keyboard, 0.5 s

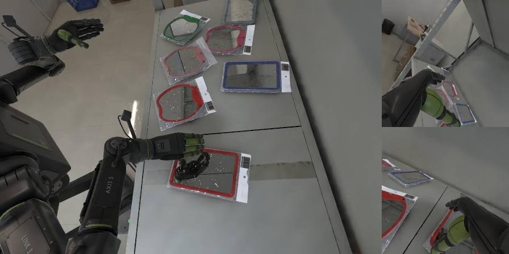R -136 573 240, 21 93 30, 97 -24 5, 96, tips 15 -12 123, 21 106 124, 4 106 125, -13 107 122, -28 104 102. L -414 357 574, 97 20 -13, -13 -3 -99, 96, tips 15 12 123, 21 -106 124, 4 -106 125, -13 -107 122, -28 -104 102. Camera 648, -17 88 45, 98 19 0

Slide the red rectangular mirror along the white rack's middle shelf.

R> a11 f13 s1 k18 q8 l1 L> w1
